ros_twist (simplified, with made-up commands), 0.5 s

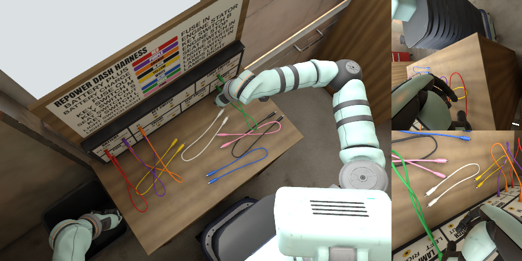R 537 -176 146, 54 -49 -68, 1 81 -58, 11, tips 15 23 90, 14 56 92, 5 37 59. L 445 344 144, 60 3 -80, 52 74 42, 10, tips 14 -23 90, 14 -56 91, 5 -36 63. Base. Camera 242 160 1075, 25 -18 -95, -60 -80 0

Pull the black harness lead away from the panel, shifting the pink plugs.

right_twist: {linear: {x: -0.002, y: 0.002, z: 0.009}, angular: {x: 0.00, y: 0.00, z: 0.00}}
right_gripper: {position: 0.011}
right_thumb: {thumb_x: 0.000, thumb_y: 0.000, thumb_z: 0.000}
right_index: {index_x: 0.000, index_y: 0.000, index_z: 0.000}
right_middle: {middle_x: 0.001, middle_y: 0.000, middle_z: 0.002}
left_twist: {linear: {x: 0.000, y: 0.000, z: 0.000}, angular: {x: 0.00, y: 0.00, z: 0.00}}
left_gripper: {position: 0.010}
left_thumb: {thumb_x: 0.000, thumb_y: 0.000, thumb_z: 0.000}
left_index: {index_x: 0.000, index_y: 0.000, index_z: 0.000}
left_middle: {middle_x: 0.000, middle_y: 0.000, middle_z: 0.000}
cmd_vel: {linear: {x: 0.000, y: 0.000}, angular: {z: 0.000}}
